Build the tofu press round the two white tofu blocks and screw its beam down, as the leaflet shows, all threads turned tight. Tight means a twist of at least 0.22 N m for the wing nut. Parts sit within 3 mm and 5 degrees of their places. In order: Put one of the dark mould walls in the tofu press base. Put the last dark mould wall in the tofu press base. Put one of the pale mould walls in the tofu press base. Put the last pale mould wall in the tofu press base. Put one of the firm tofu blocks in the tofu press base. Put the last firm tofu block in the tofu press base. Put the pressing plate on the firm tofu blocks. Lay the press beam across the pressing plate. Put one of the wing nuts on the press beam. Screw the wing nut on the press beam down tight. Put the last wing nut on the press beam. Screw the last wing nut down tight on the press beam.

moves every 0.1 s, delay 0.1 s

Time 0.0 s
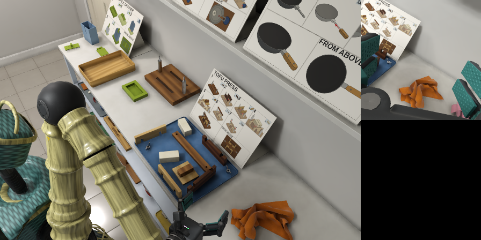C547 R522712356559518579581488443112e425634388

hold
R500498500
R500493500e500494500
R499487500e500486500
R499481500e500481500
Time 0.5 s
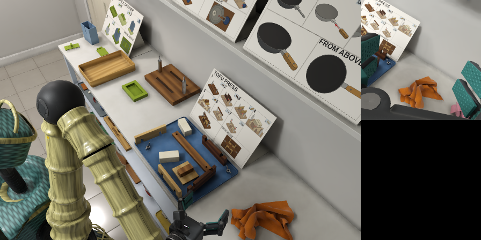C547 R522710356559518579581488443112e424633388

R500477500e498480501
R500475501e496480501
R499476501e497480501
R499478500e500479500
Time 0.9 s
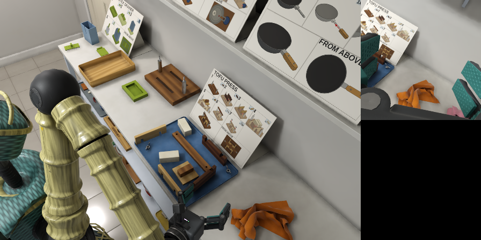C547 R522700356559518579581488443112e423624388

R500480500e501479499
R500480500e501479499
R500479500e500479500
R499479500e500479500
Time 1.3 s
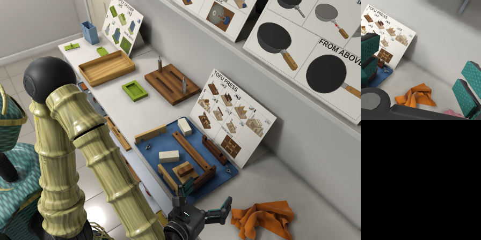C547 R522691356559518579581488443112e423615388

R499480500e501479500
R500480500e501479500
R500479500e500479500
R500479501e500480500
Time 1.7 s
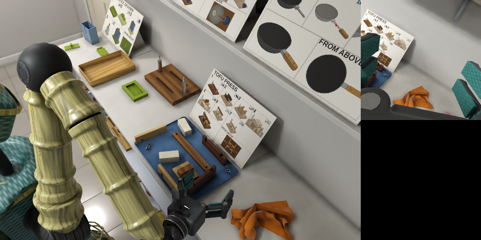C547 R522682356559518579581488443112e423606388

R499479501e500480500
R499481500e501479500
R500485500e505479498
R500491500e505485498
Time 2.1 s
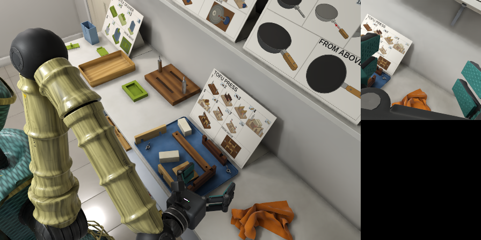C547 R521673356559518579581488443112e423597388

R500497500
hold
hold
hold
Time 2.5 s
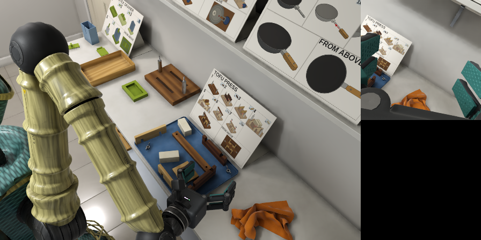C547 R522672356559518579581488443112e425593388

hold
B500500501
B500500506
B500500513
B500500521
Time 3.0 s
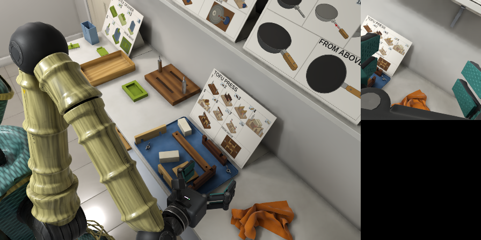C547 R522672357558518579581488443112e425593388

B500500529
R500499502 B500500536
B500500543
B500500550
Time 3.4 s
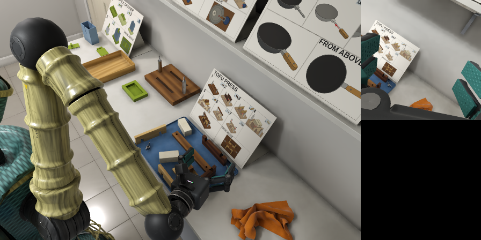C547 R522672371551518584586488450112e423593394

R499500501 B500500556
B500500562
B500500566
R499499501 B500500570
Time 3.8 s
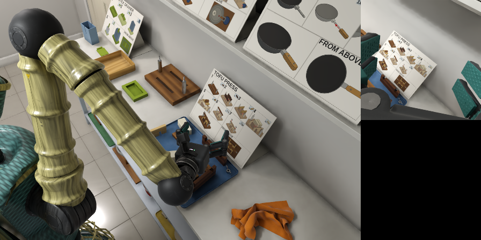C547 R519672399536518591593488465112e417593405

B500500574
B500500578
B500500580
B500500582
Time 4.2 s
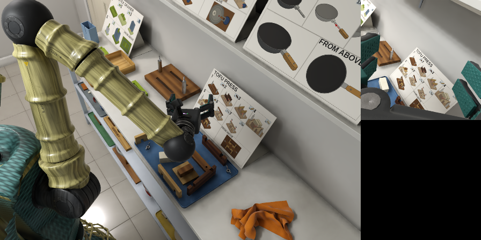C547 R508672435515518597598488487112e407593417

R499500500 B500500583
B500500583
B500500582
B500500580
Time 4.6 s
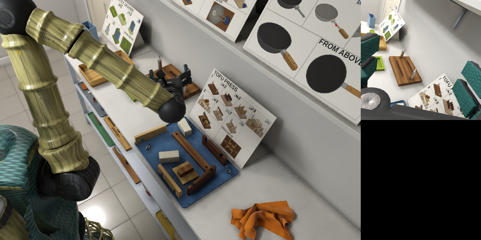C547 R487672470490518598599488512112e394593428

B500500579
B500500576
B500500572
B500500568
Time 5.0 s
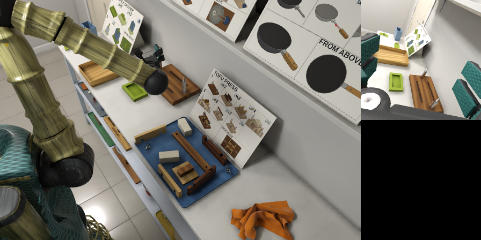C547 R459672498467518593593488535112e378593435

B500500563
B500500557
R501499499 B500500552
B500500544
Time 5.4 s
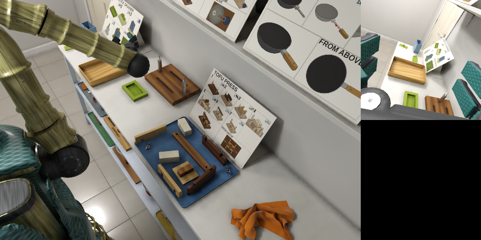C547 R431672515450518584584488553112e365593438

B500500538
B500500531
R500500499 B500500523
R501500499 B500500515
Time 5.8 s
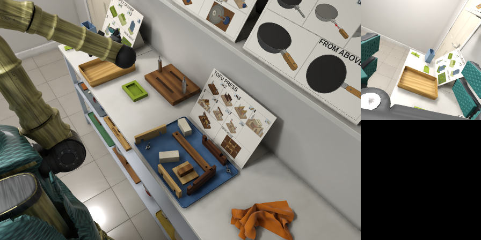C547 R413672523440518578577488562112e357593438

R502500499 B500500508
B502500502
B509500500
B517500499
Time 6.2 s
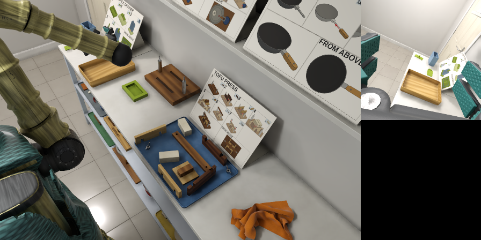C547 R409672525438518576575488565112e355593438

B526500499
B534500499
B541500499
B548500499
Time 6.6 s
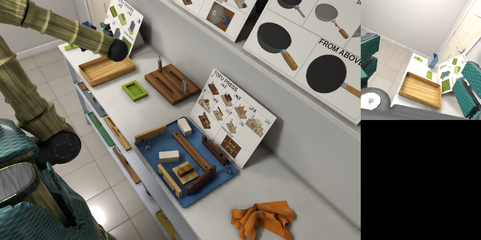C547 R404672533438518576575488565112e349593447

B555500500
B560500500
B564500499
B567500499
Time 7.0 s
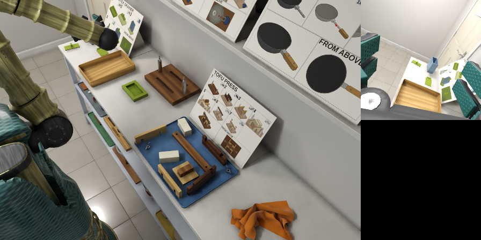C547 R391672553438518576575488565112e337593467

B568500499
B570500499
B570500500
B568500500
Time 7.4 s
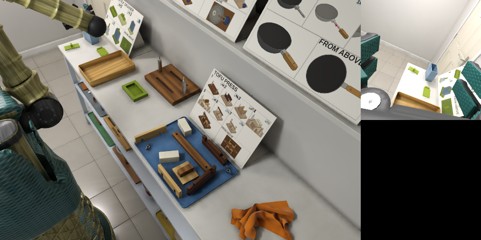C547 R375672578438518576576488564112e320593492

B565500499
B561500499
B556500500
B551500500
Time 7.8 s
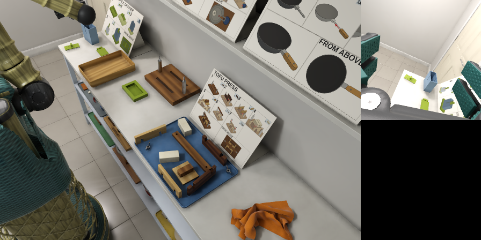C547 R359672602438518576576488564112e305593516

B544500499
B537500499
B529500500
B521500500
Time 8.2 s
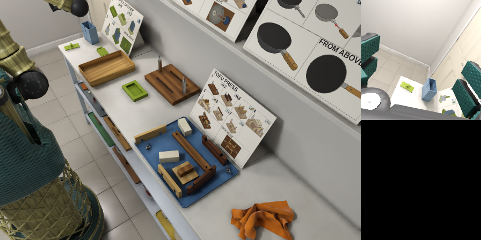C547 R349672619438519576576488564112e294593532

B512500500
B504500499
B500500495
B499500488
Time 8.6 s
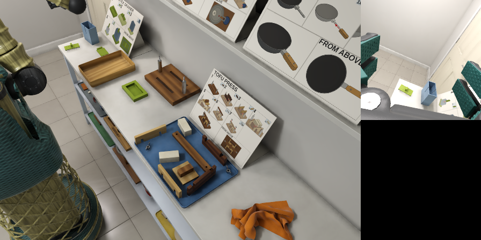C547 R346672624438518577576488564112e291593537

B499500480
B500500473
R501499499 B500500467
R501499499 B499500460
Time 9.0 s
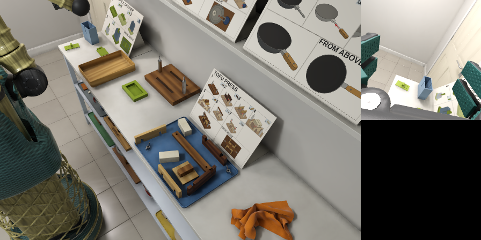C547 R354672620443518580579488560112e295593537

B499500453
R501500499 B500500447
B500500442
B500500437
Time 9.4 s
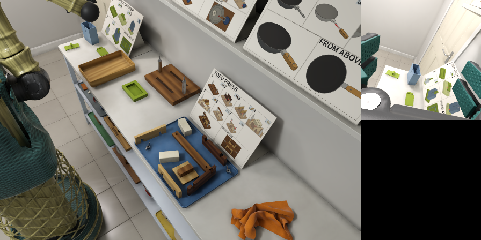C547 R375672609454518587587488548112e305593536

B500500432
B500500428
R500499499 B500500424
B500500422
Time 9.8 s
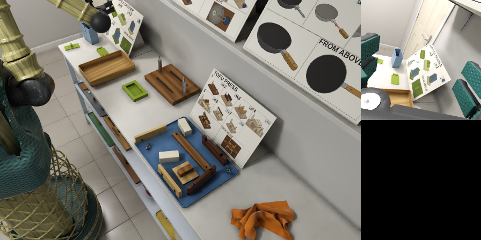C547 R403672590473518595595488529112e319593532

R500500499 B500500421
B500500419
B500500416
B500500416
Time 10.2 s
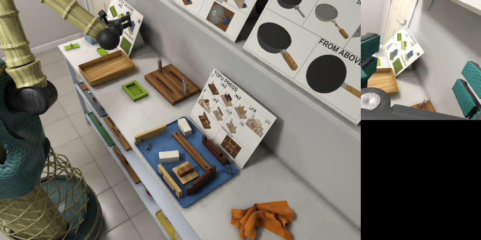C547 R429672559497518598599488506112e334593524

B500500417
B500500418
B500500421
B500500422
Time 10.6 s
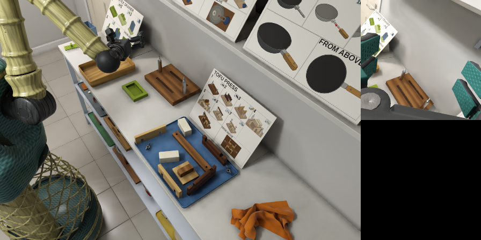C547 R448672522522518596597488480112e347593512

B500500425
B500500429
B500500434
B500500437
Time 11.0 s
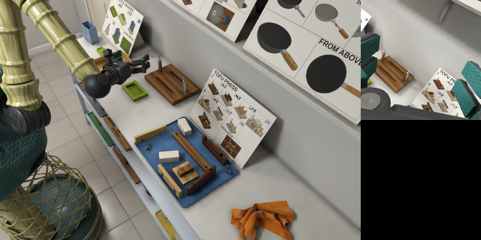C547 R456672485543518588590488459112e356593498

B500500443
R499499501 B500500448
B500500454
R500500502 B500500460
